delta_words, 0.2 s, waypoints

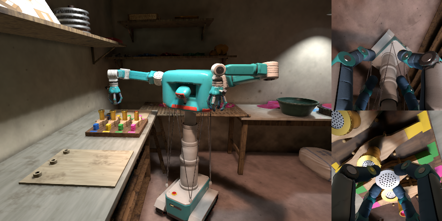R -387 298 1413, 0 100 0, 98 0 19, 29, tips 0 -21 122, 22 0 122, 0 22 122, -20 0 122. L 285 260 1049, 1 100 1, -59 1 -81, 45, tips 0 29 124, 30 0 123, 0 -29 123, -30 0 123. Base. Camera 499, 0 25 97, 100 1 0

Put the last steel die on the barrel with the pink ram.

R right 15 down 1 near 5 tipaway 0 close 15t500509496i486500494m503486494r513499494 L right 0 close 1i500500500m500500500r500500500 B499500500
